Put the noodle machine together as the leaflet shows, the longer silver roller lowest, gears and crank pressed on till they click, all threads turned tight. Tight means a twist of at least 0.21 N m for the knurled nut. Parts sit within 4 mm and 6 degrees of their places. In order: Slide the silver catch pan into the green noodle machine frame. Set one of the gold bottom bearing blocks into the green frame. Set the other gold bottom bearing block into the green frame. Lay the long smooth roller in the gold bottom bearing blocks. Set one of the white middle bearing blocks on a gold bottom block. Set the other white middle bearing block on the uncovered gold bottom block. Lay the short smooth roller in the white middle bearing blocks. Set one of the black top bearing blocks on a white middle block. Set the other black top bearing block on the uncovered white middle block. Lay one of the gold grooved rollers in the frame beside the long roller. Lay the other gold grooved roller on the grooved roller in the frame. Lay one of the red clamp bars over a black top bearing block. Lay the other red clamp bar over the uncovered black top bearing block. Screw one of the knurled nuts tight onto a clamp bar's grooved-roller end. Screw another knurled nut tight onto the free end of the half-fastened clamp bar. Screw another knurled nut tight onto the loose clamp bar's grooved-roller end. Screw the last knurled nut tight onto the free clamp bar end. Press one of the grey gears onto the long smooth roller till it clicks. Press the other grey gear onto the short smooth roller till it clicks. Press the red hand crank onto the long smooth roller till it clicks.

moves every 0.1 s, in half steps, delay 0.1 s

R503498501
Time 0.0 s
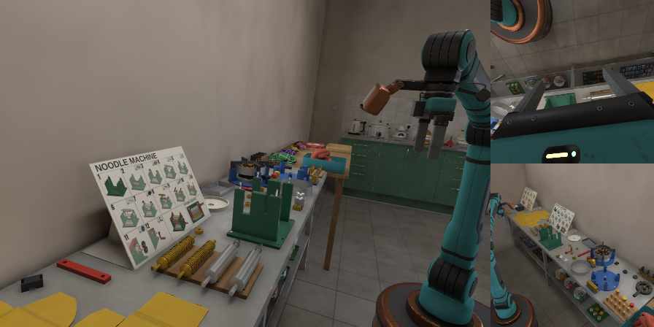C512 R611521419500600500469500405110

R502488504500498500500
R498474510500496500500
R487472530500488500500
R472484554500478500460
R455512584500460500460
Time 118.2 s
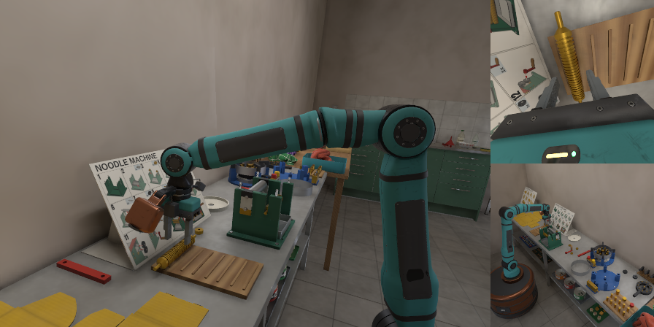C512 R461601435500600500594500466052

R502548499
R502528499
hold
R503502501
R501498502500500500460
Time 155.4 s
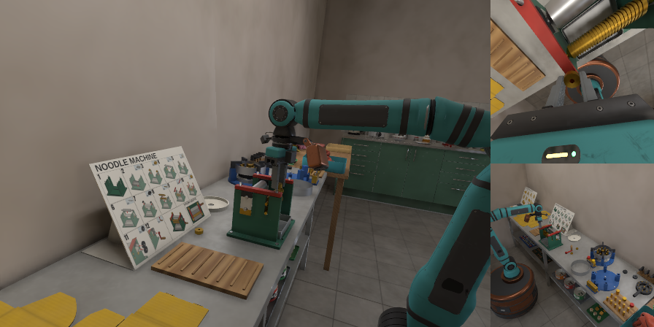C512 R532564469501600500565499576028

hold
hold
R503500501
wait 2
R503500501500546500500
R503502501500592500500
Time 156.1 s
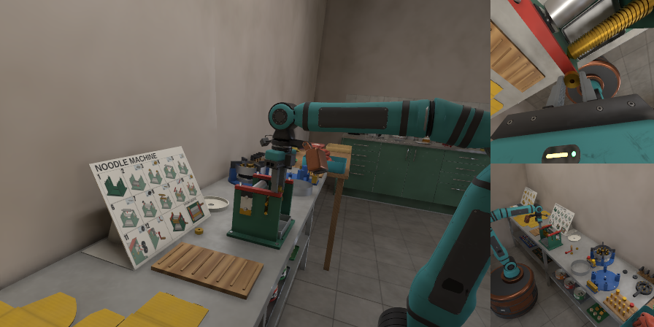C512 R532566469501600500565499576027

R502502499500628500500
R502502499500642500500
R503502501500646500500
R503502501500646500500
R503502501500646500500
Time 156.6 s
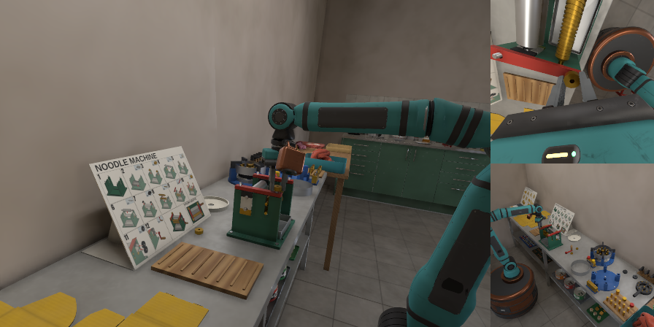C512 R532566469501600499600499496027

R503502501500646500500
R503502501500648500500
R503502501502648499500
R503502503502648499500
R503502503500646500500
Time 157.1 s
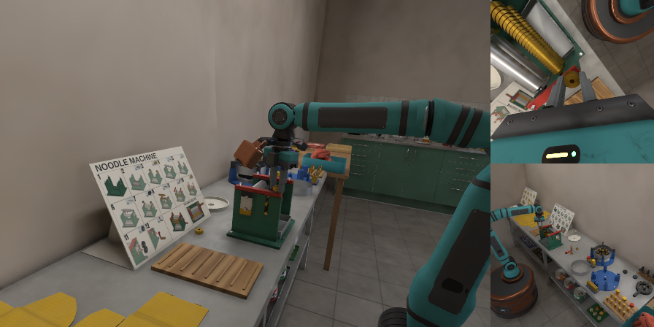C512 R532566469500600499546499411027

R503502503500646500500
R503502503500646500500
R505502502499648498500
R505502502499648498500
R504502500499648498500
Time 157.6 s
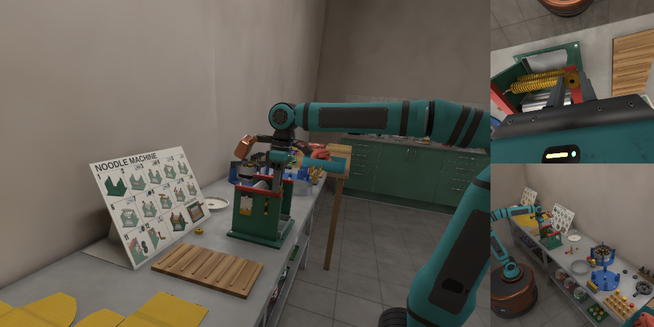C512 R532566469499600500447499415027

R504502500499646498500
R504502500499646498500
R504502500499646498500
R504502500499648498500
R504502500499648498500
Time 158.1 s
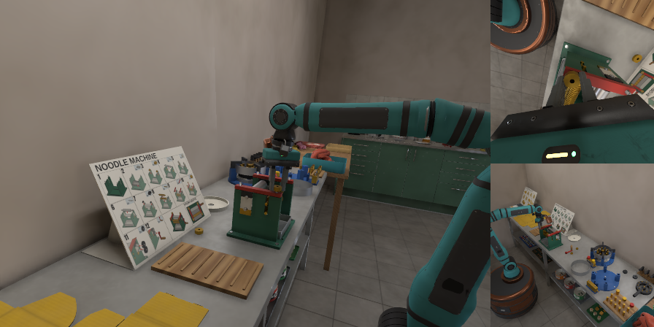C512 R532566469499600500400499503027

R504502500499648498500
R504502498500646500500
R504502498500646500500
R504502498500646500500
R504502498500646500500
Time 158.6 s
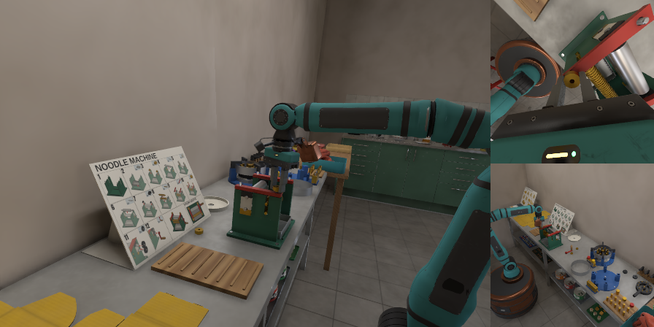C512 R532566469500600501453499588027

R502502499498640501500
R502502499498608501500
R502502499500570500510
R503502501500536500500
hold
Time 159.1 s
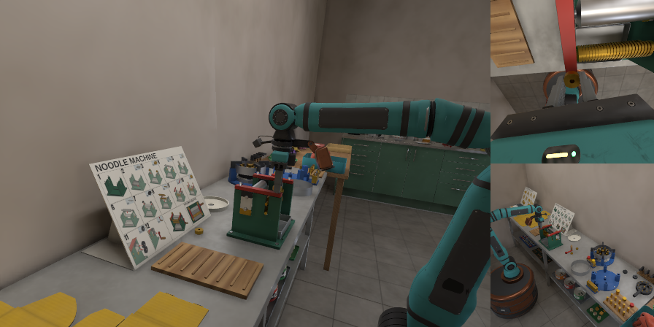C512 R532566469501600501529499596037

hold
hold
hold
R499494498500454500500
R499492498500408500500
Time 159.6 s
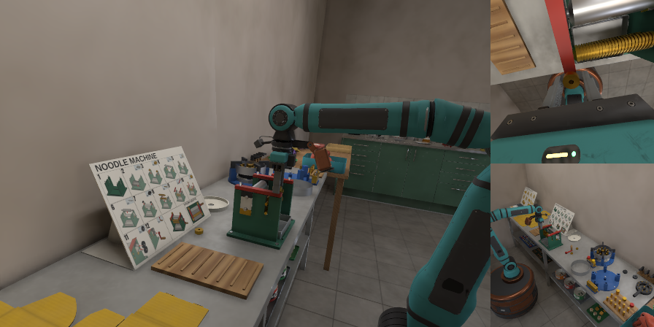C512 R532566469501600501528499596037

R499492498500370500500
R500494500500358500500
R502496499500356500500
R502498499500356500500
R502498499500354500500
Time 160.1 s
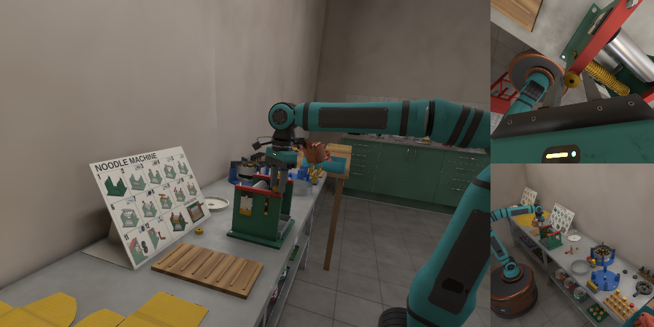C512 R532566469500600500437500578037

R502498499501354502500
R502498499501354502500
R502498499501356502500
R502498499500356500500
R502498499500356500500
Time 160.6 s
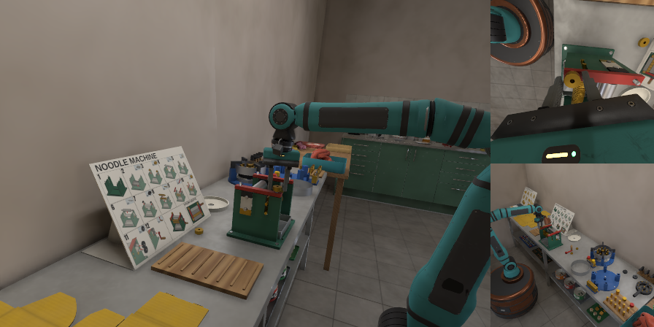C512 R532566469500600500401500485037

R502498499500354500500
R502498499501354502500
R502498499499354503500
R502498499499356503500
R502498499498356501500
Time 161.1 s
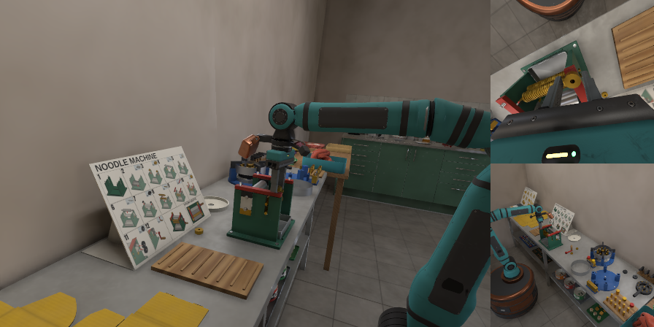C512 R532566469500600500464500407037

R502498499500356500500
R502498499500354500500
R502498499500354500500
R502498499498354501500
R502498499498356501500
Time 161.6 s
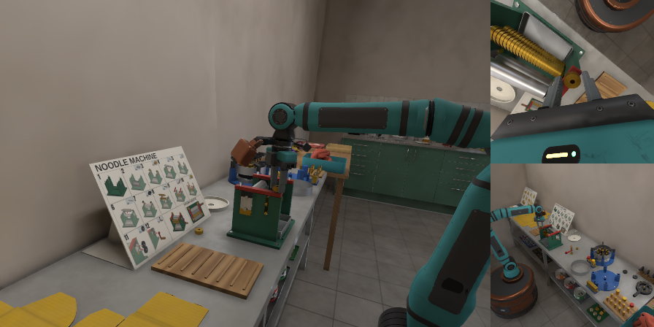C512 R532566469500600500562500422037

R502498499500356500500
R502498499500356500500
R502498499500354500500
R502498499500354500500
R502498499500356500500
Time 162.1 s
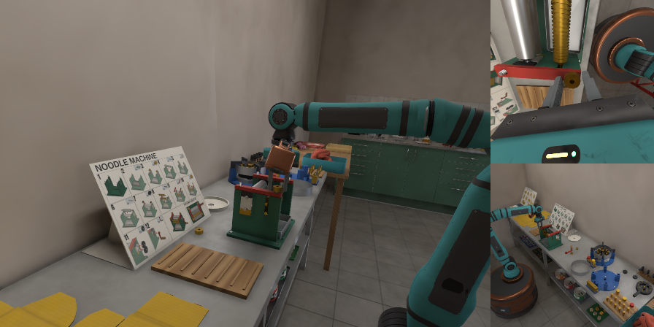C512 R532566469500600500599500514037

R502498499500382500500
R502498499499420498483
R502498499501458497500
hold
hold
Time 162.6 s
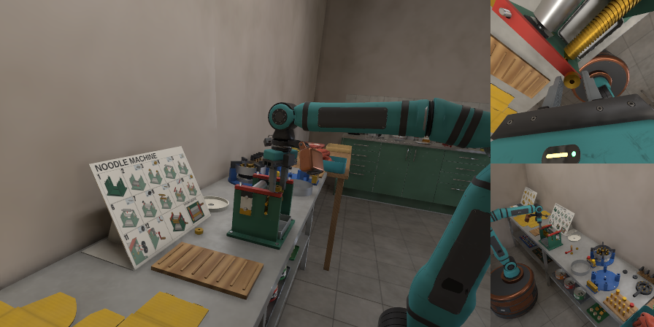C512 R532566469501600500576499565031

hold
hold
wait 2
R502498499500546500500
R502498499500592500500
R502498499500630500500
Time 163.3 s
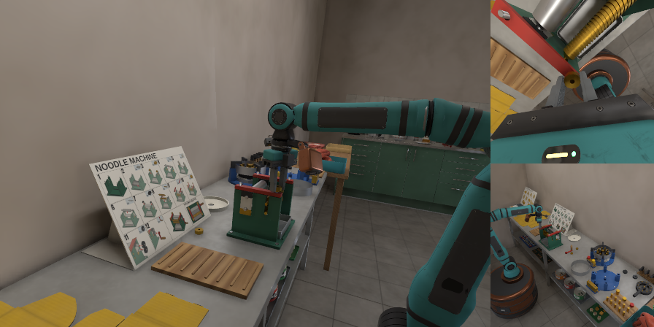C512 R532566469501600500587499549027

R502498499501640502500
R502498499501644502500
R502498499501644502500
R502498499500646500500
R502498499500646500500
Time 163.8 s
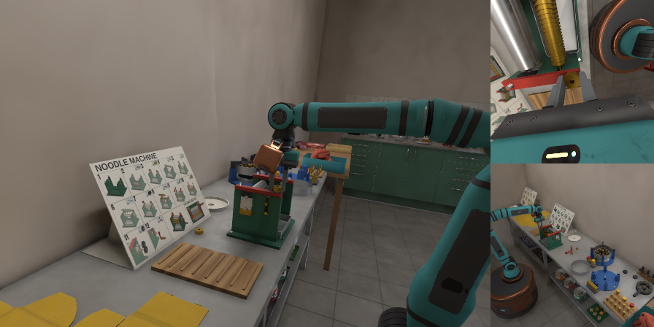C512 R532566469501600499587499451027

R502498499500646500500
R502498499500644500500
R502498499502644499500
R503498501502644499500
R503498501502646499500
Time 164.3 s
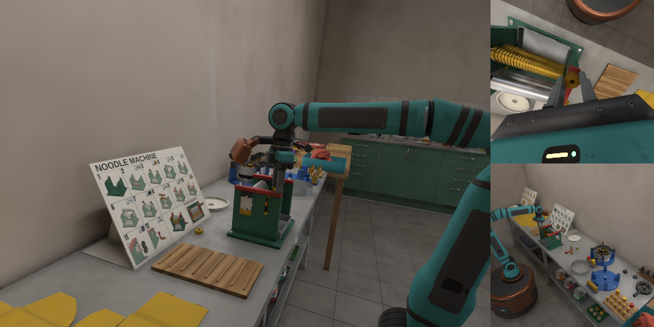C512 R532566469500600499502499400027

R503498501502646499500
R502498499502646499500
R502498499502644499500
R502498499500644500500
R503498501500646500500
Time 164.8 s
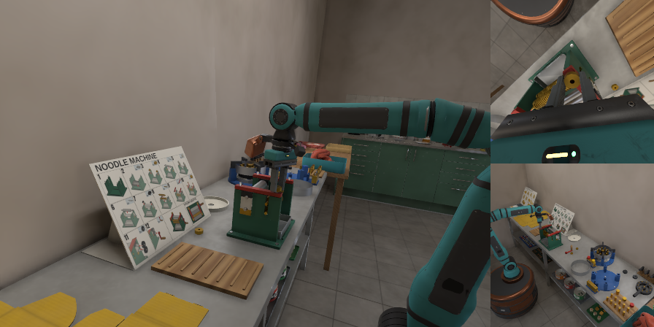C512 R532566469499600500414499448027

R503498501499646498500
R503498501499646498500
R503498501499644498500
R503498501499644498500
R503498501499646498500
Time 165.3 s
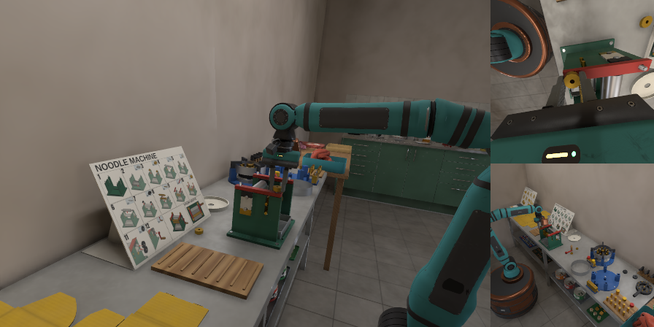C512 R532566469499600501412499548027

R503498501499646498500
R503498501499646498500
R503498501499644498500
R503498501500644500500
R503498501500618500500
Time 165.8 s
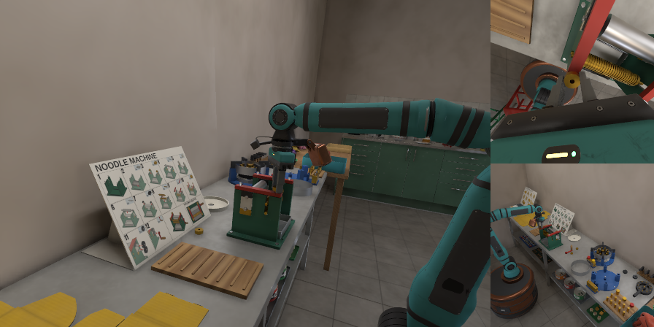C512 R532566469500600501497499600027

R503498501498580501510
R503498501498542501500
hold
hold
hold
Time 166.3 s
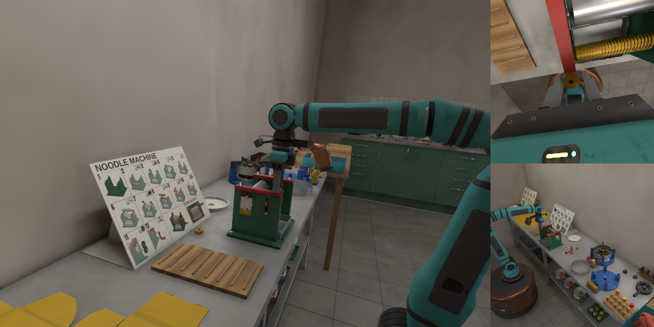C512 R532566469500600500533500594037

hold
R501498497500454500500
R501498497500408500500
R502498499500370500500
R502498499500358500500
R502498499502356499500
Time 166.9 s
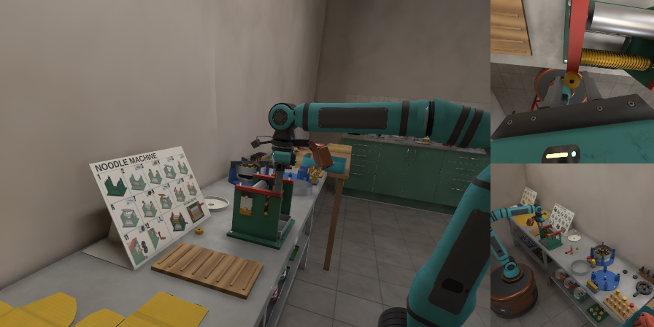C512 R532566469500600500483500599037

R502498499503356501500
R502498499501354502500
R502498499501354502500
R502498499500354500500
R502498499500356500500
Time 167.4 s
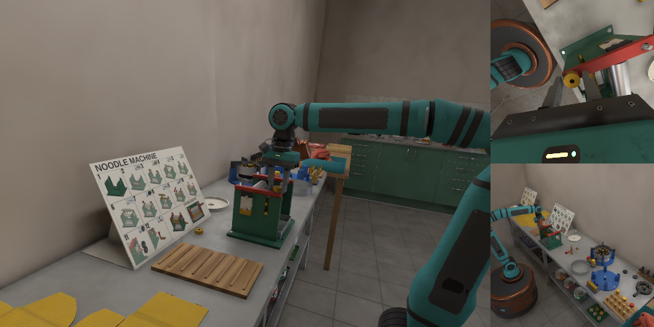C512 R532566469500600500406500535037

R502498499500356500500
R502498499501356502500
R502498499501354502500
R502498499501354502500
R502498499500354500500
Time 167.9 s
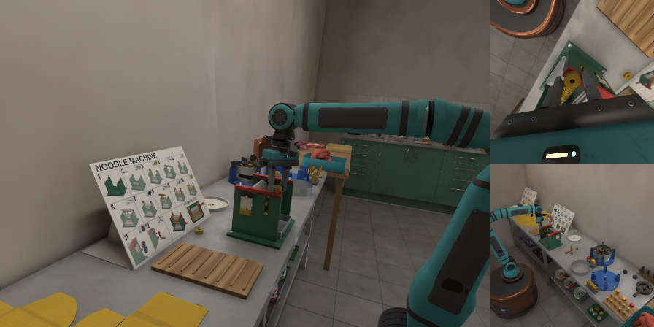C512 R532566469500600500422500437037

R502498499498356501500
R502498499498356501500
R502498499498356501500
R502498499500354500500
R502498499500354500500
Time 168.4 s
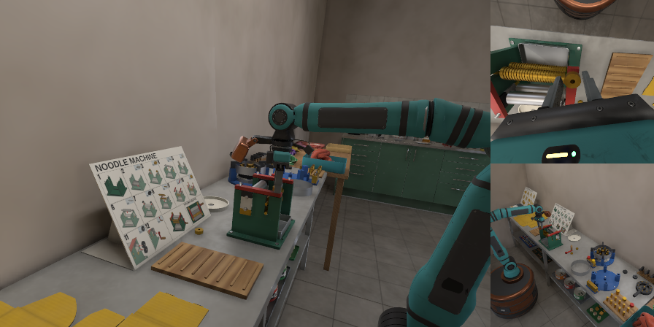C512 R532566469500600500515500401037

R502498499498354501500
R502498499498356501500
R502498499498356501500
R502498499500356500500
R502498499500354500500
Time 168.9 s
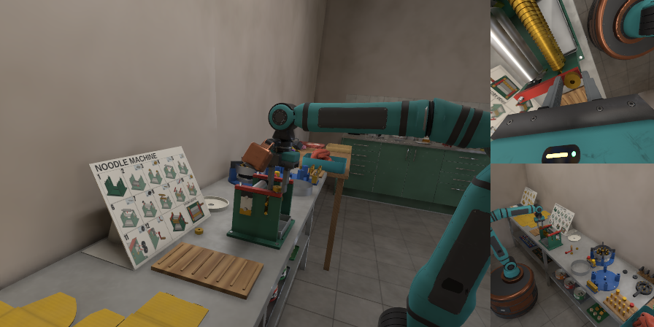C512 R532566469500600500593500463037

R502498499500354500500
R502498499500356500500
R502498499500384500500
R502498499500420500483
R502498499500458500500
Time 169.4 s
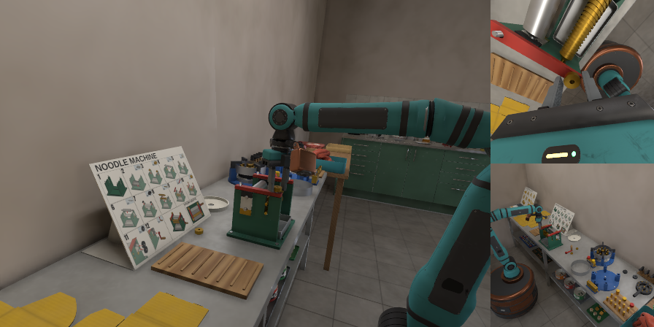C512 R532566469500600500583500556037

hold
hold
hold
R503498501502500499492
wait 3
R502498499499546498500
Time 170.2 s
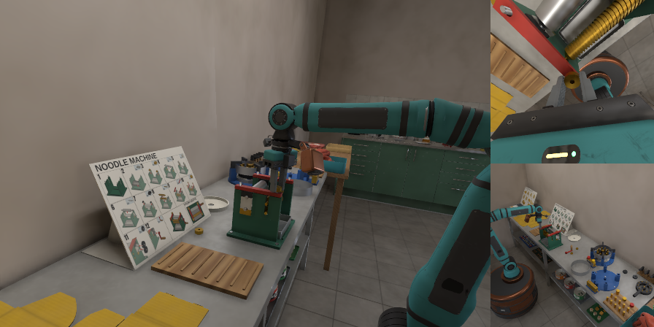C512 R532566469500600500576500566027

R502498499499592498500
R502498499499630498500
R502498499500642500500
R502498499500644500500
R502498499500644500500
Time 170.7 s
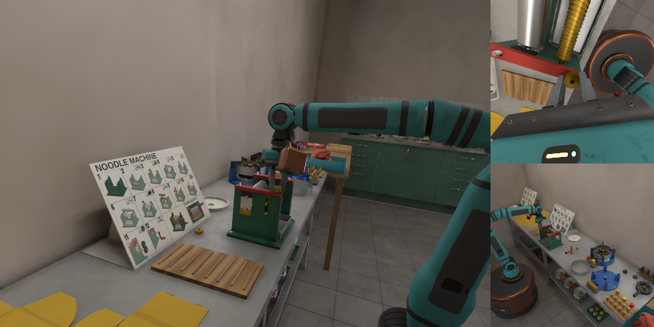C512 R532566469500600499600500500027

R502498499500644500500
R502498499500646500500
R502498499500646500500
R502498499500646500500
R502498499500646500500
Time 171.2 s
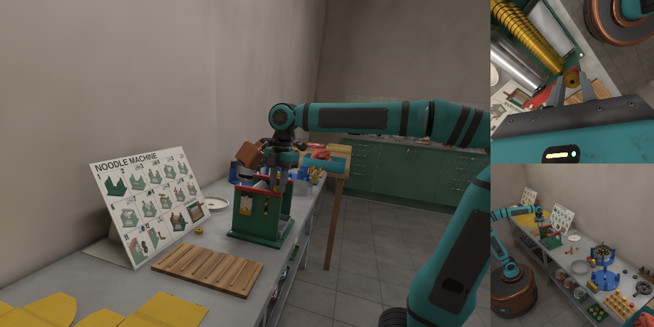C512 R532566469500600500551500414027

R502498499500646500500
R502498499500646500500
R502498499500644500500
R502498499500644500500
R502498499500644500500
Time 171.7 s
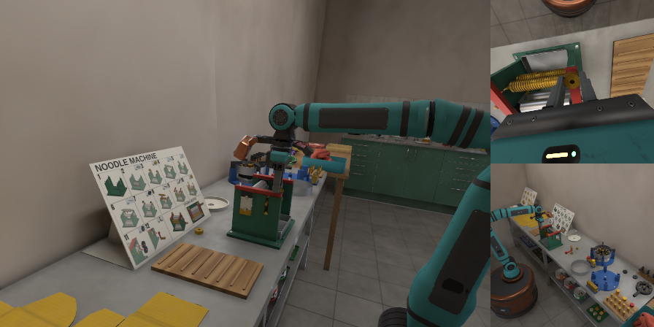C512 R532566469499600500451500413027

R503498501500646500500
R503498501500646500500
R503498501500646500500
R503498501500646500500
R503498501500646500500
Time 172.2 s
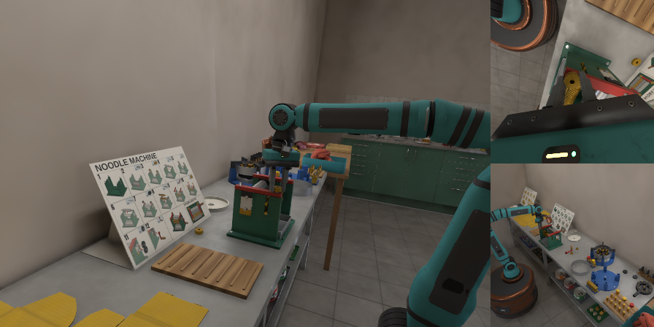C512 R532566469500600500400500498027

R503498501500646500500
R503498501500646500500
R503498501500644500500
R503498501500644500500
R503498501500644500500
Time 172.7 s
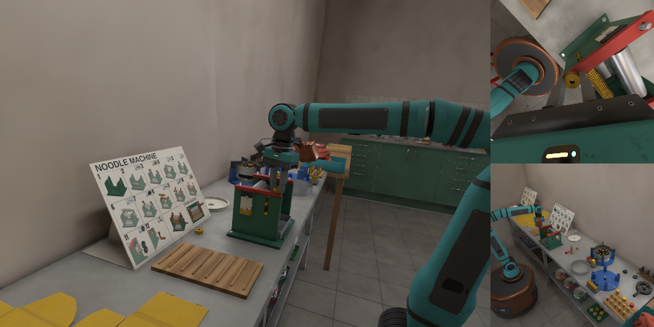C512 R532566469500600501448500586027

R503498501500644500500
R503498501500618500500
R503498501500580500510
R503498501500542500500
R502498499500518500500
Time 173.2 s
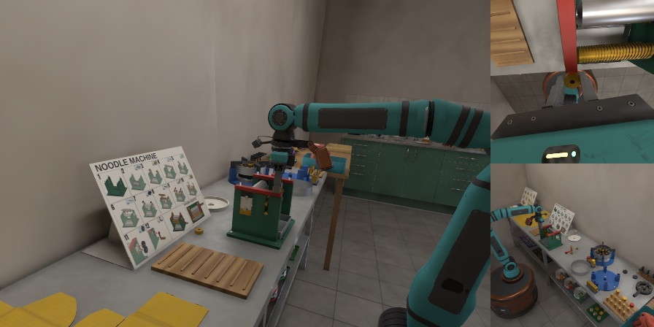C512 R532566469500600500529499596037

hold
hold
hold
R502498499500454500500
R502498499500408500500
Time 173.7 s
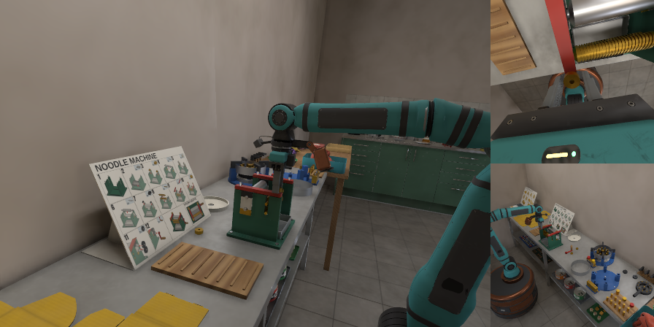C512 R532566469501600500533499594037

R502498499500370500500
R502498499500358500500
R502498499500356500500
R502498499501356502500
R502498499501356502500
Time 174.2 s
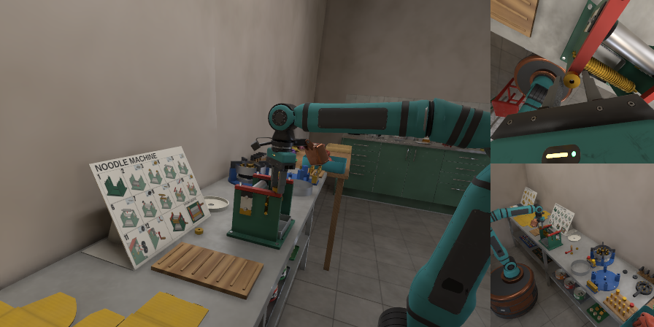C512 R532566469500600500446500584037

R502498499501354502500
R502498499500354500500
R502498499500354500500
R502498499501356502500
R502498499501356502500
